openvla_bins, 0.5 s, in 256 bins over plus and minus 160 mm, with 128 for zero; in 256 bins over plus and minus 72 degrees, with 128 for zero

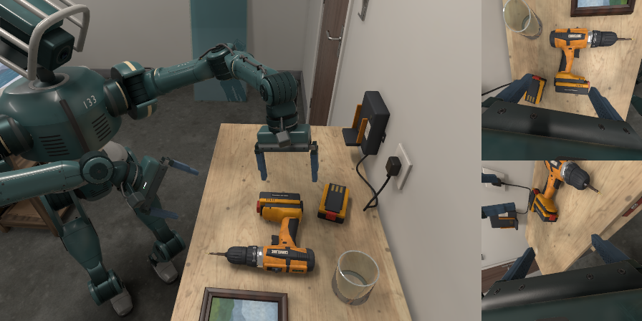R -143 81 756, 75 32 57, -43 90 6, 110. L 113 35 723, 17 87 46, -93 -1 36, 110. Camera 695, -3 -76 -65

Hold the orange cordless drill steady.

125 114 138 151 135 132 255 128 128 128 128 128 128 255
